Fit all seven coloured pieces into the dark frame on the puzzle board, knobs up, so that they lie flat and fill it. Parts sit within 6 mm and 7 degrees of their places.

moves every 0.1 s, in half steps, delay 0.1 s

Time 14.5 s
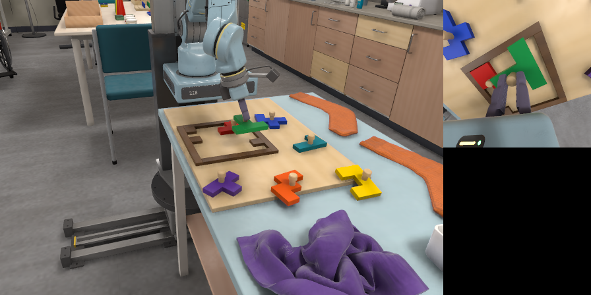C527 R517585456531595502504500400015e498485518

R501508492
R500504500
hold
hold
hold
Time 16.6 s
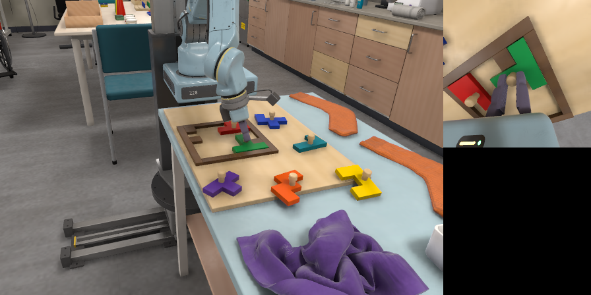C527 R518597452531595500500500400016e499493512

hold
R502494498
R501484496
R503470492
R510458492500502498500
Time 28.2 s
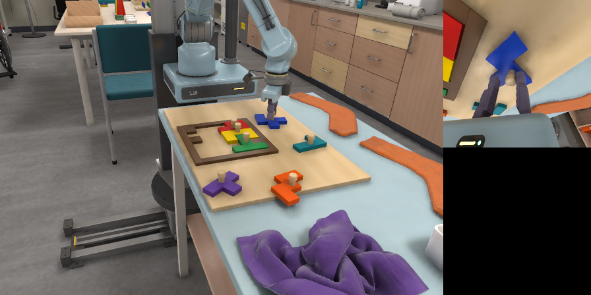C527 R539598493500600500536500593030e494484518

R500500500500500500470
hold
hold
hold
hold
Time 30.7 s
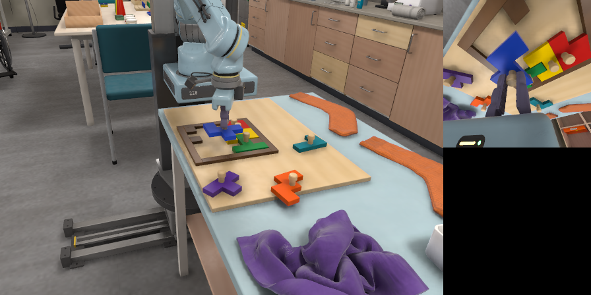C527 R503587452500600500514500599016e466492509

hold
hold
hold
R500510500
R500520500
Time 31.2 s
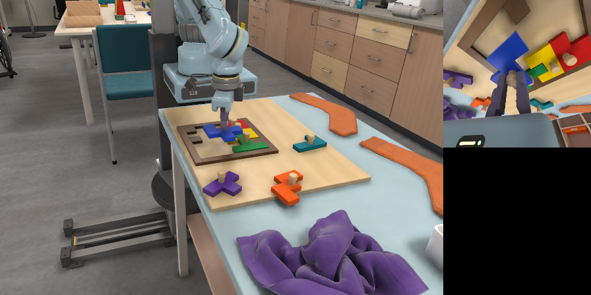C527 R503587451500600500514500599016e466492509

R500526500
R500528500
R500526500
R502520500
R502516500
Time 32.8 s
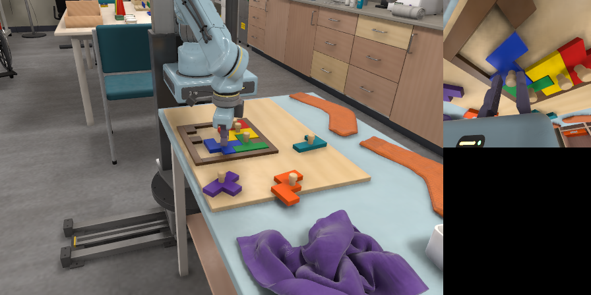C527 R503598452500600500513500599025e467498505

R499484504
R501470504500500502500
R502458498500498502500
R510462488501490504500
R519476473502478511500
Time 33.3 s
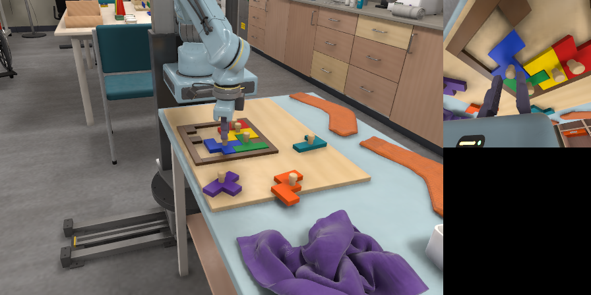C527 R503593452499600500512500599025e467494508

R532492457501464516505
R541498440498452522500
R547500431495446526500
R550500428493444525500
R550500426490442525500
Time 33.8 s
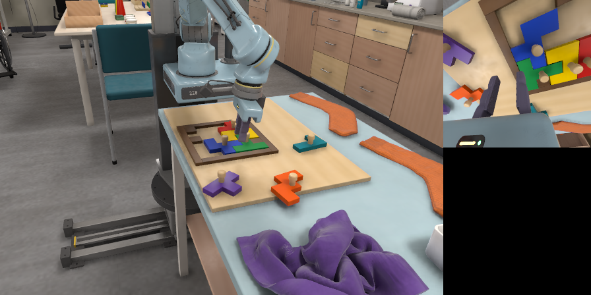C527 R512589439483598496477500597030e482502503

R550500426486444522500
R552500424484444522500
R553498422482442521500
R552502424480444519500
R549508432481448515500
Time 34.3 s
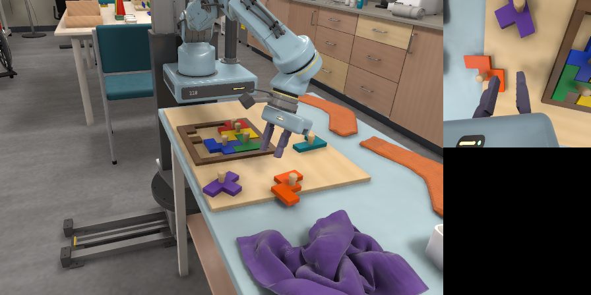C527 R526588418471591471430500571030e501517500

R540510444484458511500
R527508462487472506500
R514504478491484503500
R506504491
hold
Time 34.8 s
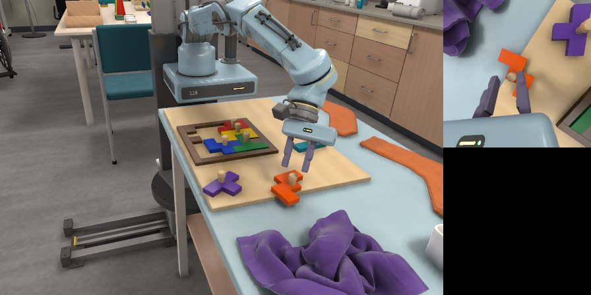C527 R535590406475584451410499545030e508527499

hold
R500510500
R500520500e491514494
R500528500e495518493
R498526498500500498500
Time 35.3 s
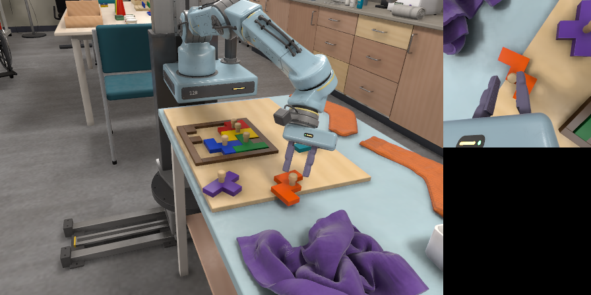C527 R536592406475583451410500544030e507529498

R502520498
R502510498
R502504498
hold
R500502500
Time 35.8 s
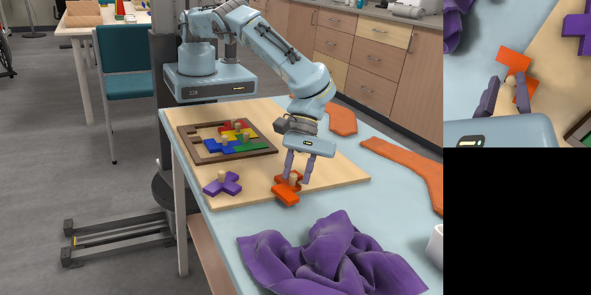C527 R536597405476584451410500544030e507532497

R502502500500500500470
hold
R500500500
hold
hold
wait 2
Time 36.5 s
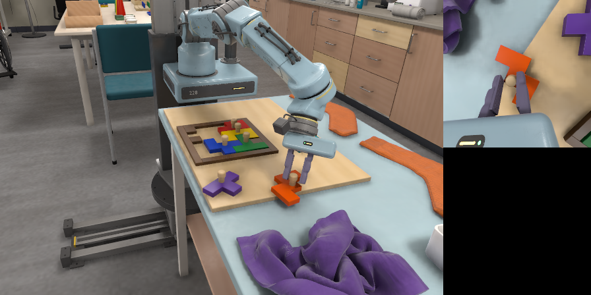C527 R536597405476584451410500544018e508532497

hold
hold
hold
hold
hold
R498488502
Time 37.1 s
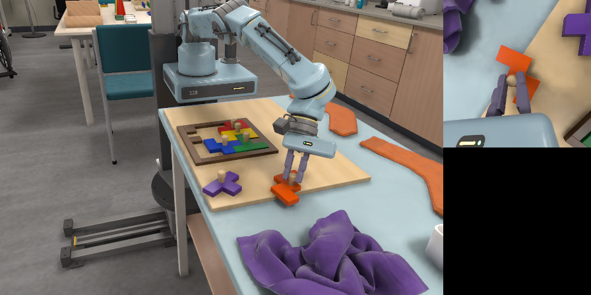C527 R536597405476584451410500544015e508532497

R495474507500506500500
R482454521500520500500
R469442537500534500500
R454452555500548500500
R441468569500560500500
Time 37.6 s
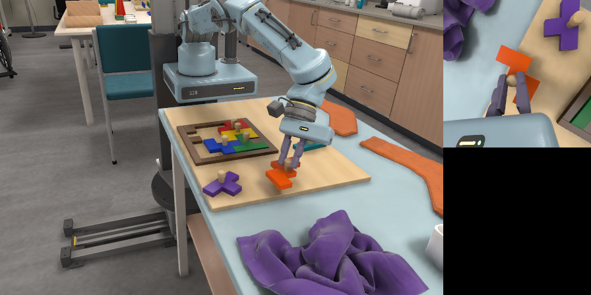C527 R532588410470584454417501556015e506523499

R436486576502566500500
R435496578502568500500
R440502577502568502500e482470511
R442500577502566502500
R439500579500568500500
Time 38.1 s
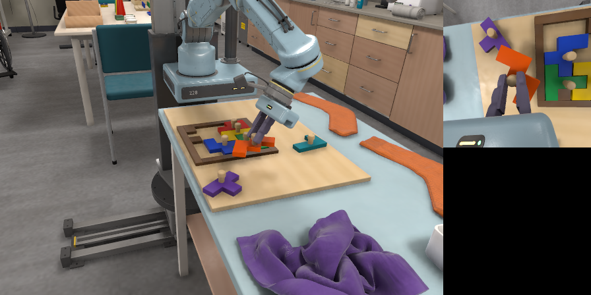C527 R518584427451584476457501590015e503509504

R442500577500566500500
R442502577502566500500
R444500577502568500500
R446502576500566500500
R451504568500560500500e450476505
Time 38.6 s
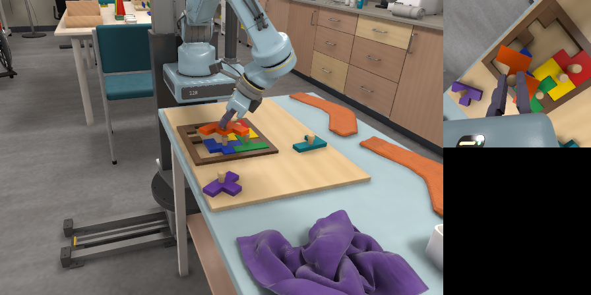C527 R501584449446584510519501598015e494500506

R462506554502548500500
R475512536502530498500
R491512519500516498500
R495508505
hold
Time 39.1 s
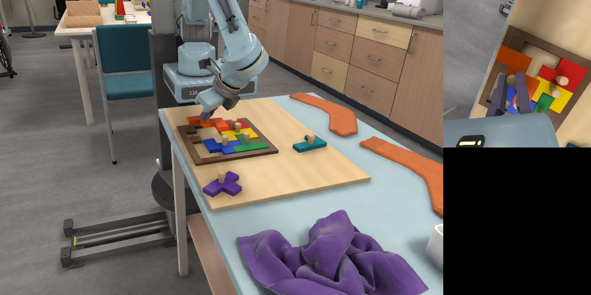C527 R491586463456584531559500581015e485496507

hold
hold
R500510502
R500520502
R500528500
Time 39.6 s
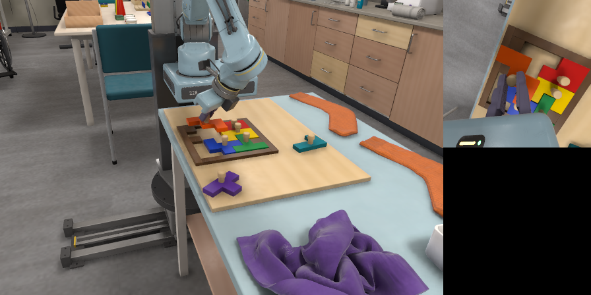C527 R491587463456584532559500581015e485496507

R500530500
R502526500
R502518500
R500514500
R500514500
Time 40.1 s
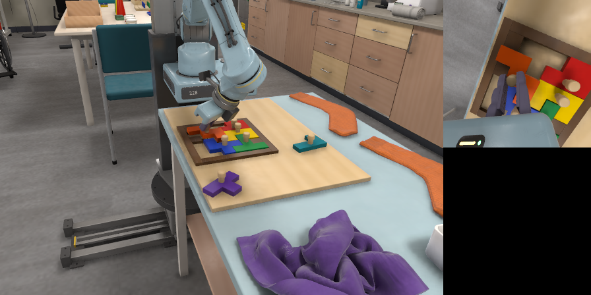C527 R491594463456584532559500581015e486500504

R500514500
R500510500
R500506500
hold
hold
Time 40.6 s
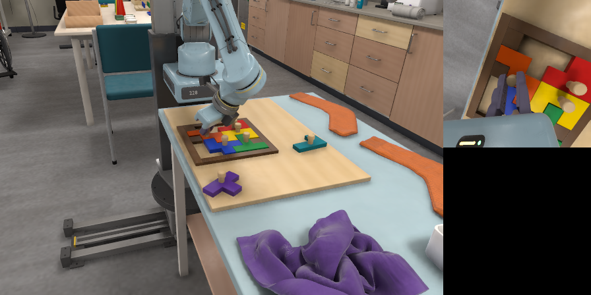C527 R491597463456584532559500581015e486502503

R500502500500500500510
R500502500500500500509
hold
hold
R500498500
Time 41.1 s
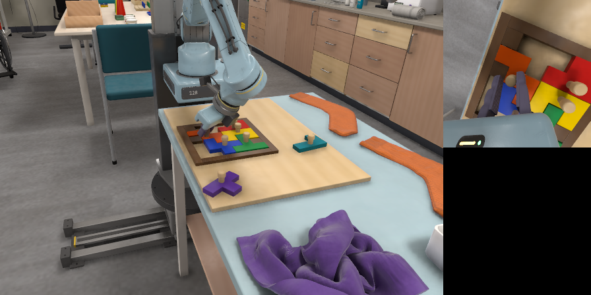C527 R491597463456584532559500581025e486502503

R502490502
R505478505
R516462503498506498500
R529454497495516495500
R554466493492530490500
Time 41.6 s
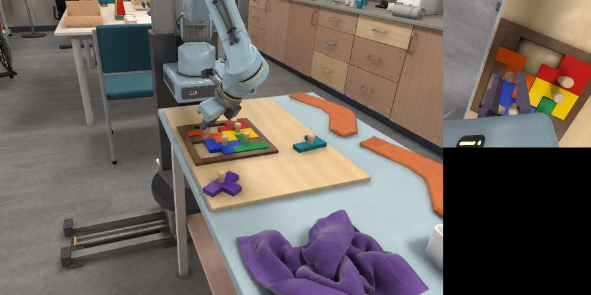C527 R493591464458585532562501579025e486499505

R579484490488540486505
R594498486484548485500
R600500485482552487500e515512495
R604500484480554488500e519510497
R603502482477556490500
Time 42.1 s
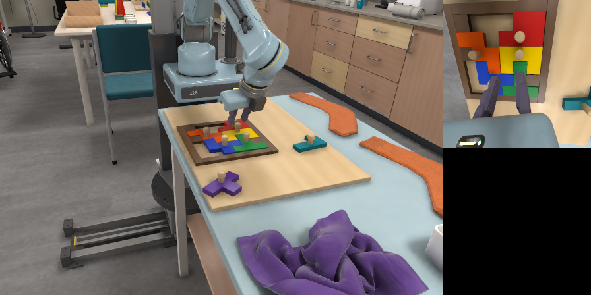C527 R517588461483593532588501547030e490499505

R603504482477556492500
R599502481477554494500
R599502481476554498500
R597502481476552500500
R593506482477550502500
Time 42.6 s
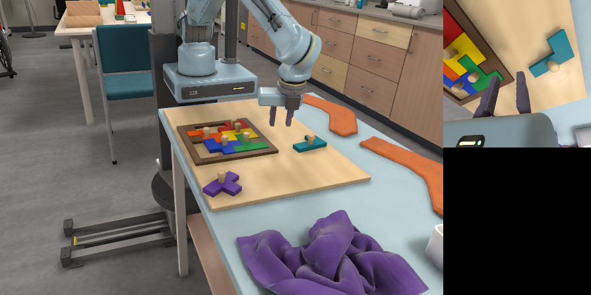C527 R542588456499599517600501501030e501501507

R580510486479546502500
R557512490485534503500
R534508492491520503500
R515504495
R504502499498502500500
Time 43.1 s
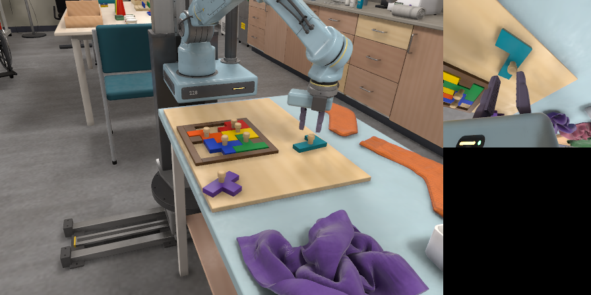C527 R561591452500600500594500465030e516505511

hold
hold
R500510500
R500520500
R500528500
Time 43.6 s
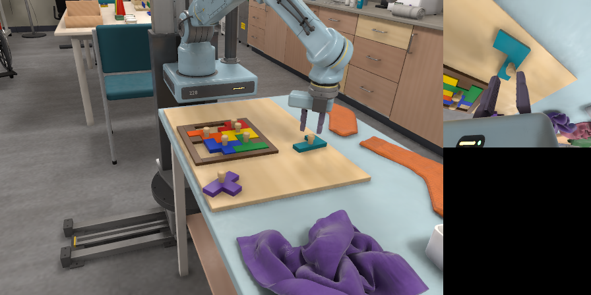C527 R561591452500600500594500465030e517506511

R498526502
R498518502
R496512501
hold
hold
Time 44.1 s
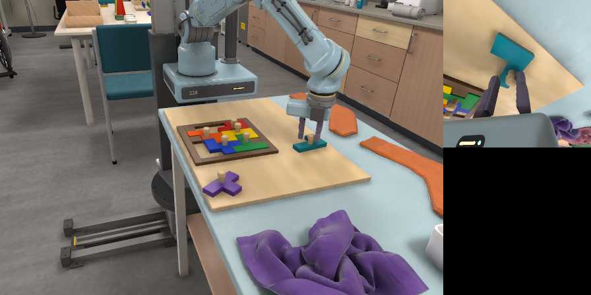C527 R561597452500600500594500465030e517508510

R500500500500500500470
hold
hold
hold
hold
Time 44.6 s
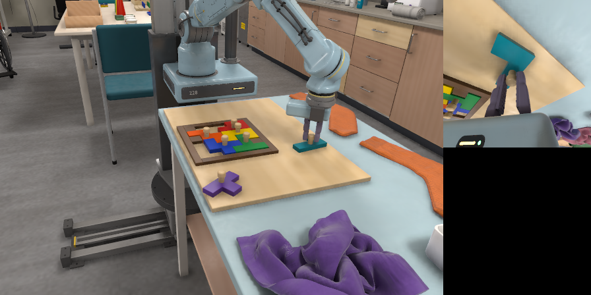C527 R561597452500600500594500465017e517508510

hold
hold
hold
R496488499500502500500
R490474498500506500500
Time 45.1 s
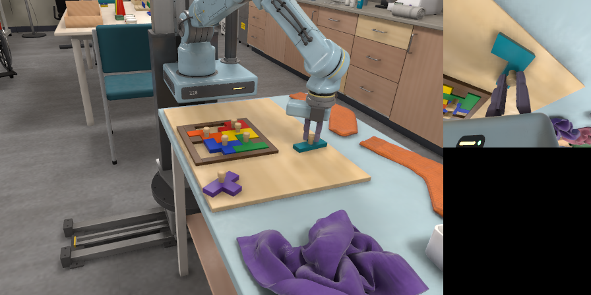C527 R561597452500600500594500465016e517508510

R472454495500518500500
R452444494500532500500e466456510
R428452491500546500500
R413470488502556500500
R407486487502562500500
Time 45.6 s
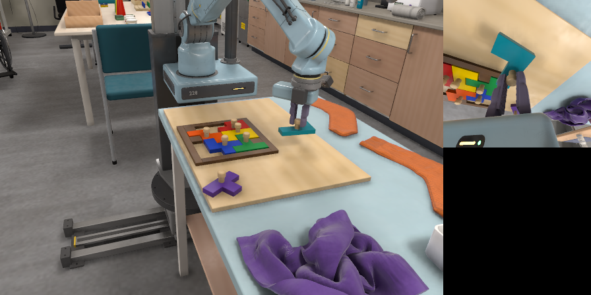C527 R548586451500600499579499439016e510499512

R407496487500562500500
R407498487500562500500
R405500487500562500500
R405500487500562500500
R407500487500562500500
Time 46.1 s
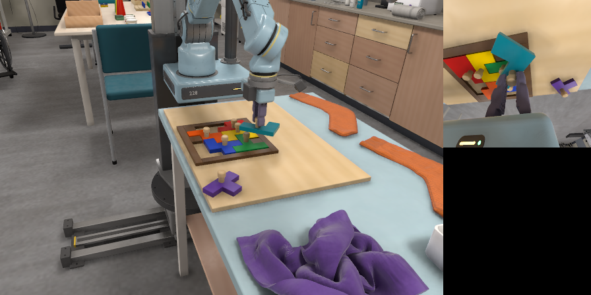C527 R522585447500600499531499405016e500492513

R407500485500562500500
R407500487500562500500e465494494
R409500488500560500500e465496494
R415502489500556500500e471500493
R435508490500542500500e479506492
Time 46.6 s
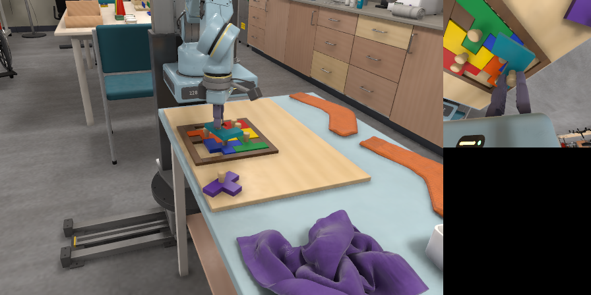C527 R496585444500600499473499404016e491489512

R456512494500528500500e485508493
R480510496500514500500
R492508499
hold
hold
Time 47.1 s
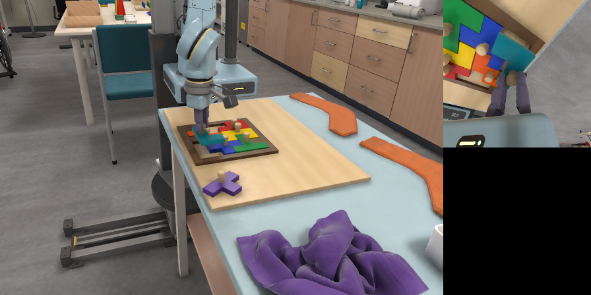C527 R488587442500600499455500411016e487491511

hold
R500508500
R500520500
R500528500
R500528500
R500526502
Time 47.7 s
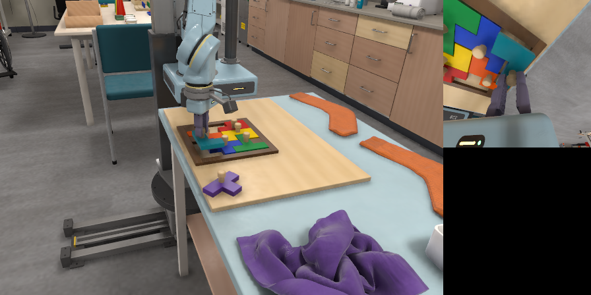C527 R488590442500600499455500410016e487493509

R500520500
R500516500
R500514500
R500512500
R500510500
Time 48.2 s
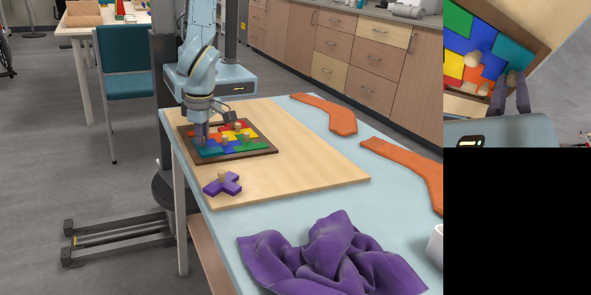C527 R488596443500600499455500410016e488496508

R500506500
hold
hold
R500502500500502500510
R500502500500502500509
hold
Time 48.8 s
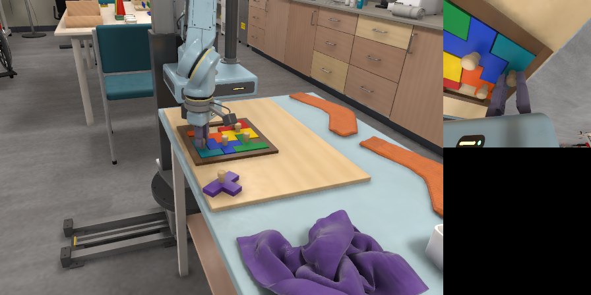C527 R488598442500600499455499411016e488496507

hold
R498494498
R499484496
R499470492500502500500
R502458486500506500500
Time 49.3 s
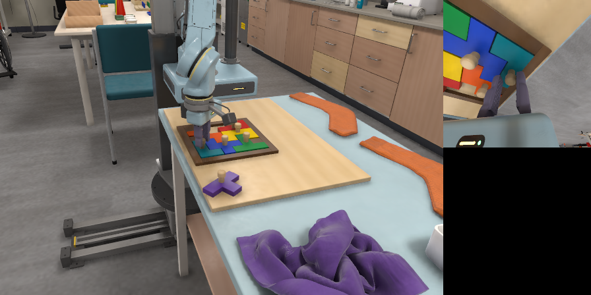C527 R488596442500600499455500411025e488496507

R510460469498518498500
R520476447495534493500
R526492421494548491505
R529500404490558490500
R532506398488562490500
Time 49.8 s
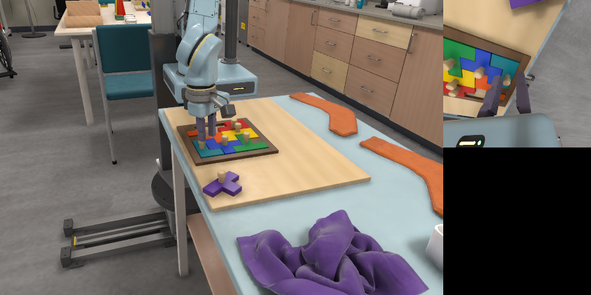C527 R491588430504600496434500424028e490500505

R531510406489558492500
R526512421491548494500
R518510444492534497500
R510506467494520499500
R503504484
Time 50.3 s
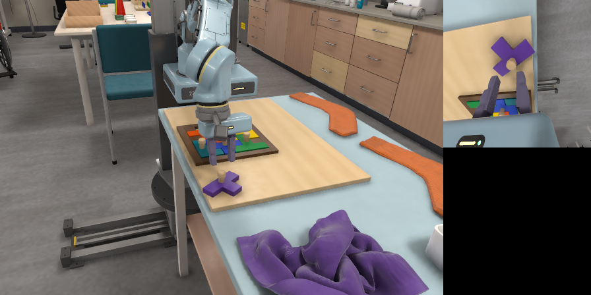C527 R498590409506599486408500461030e493524496

R501502496498502500500
hold
R500500500
R500506500
R500514498
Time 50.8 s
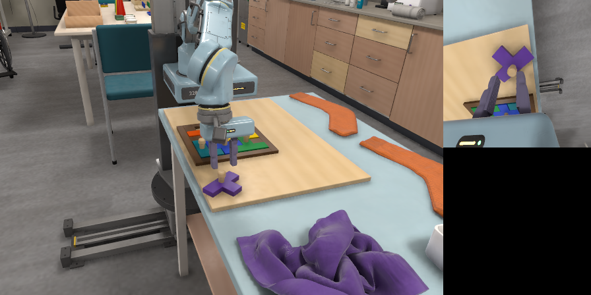C527 R499591406505598483406500467030e493526495

R500522498
R498526500
R500522500
R502516500
R504510501
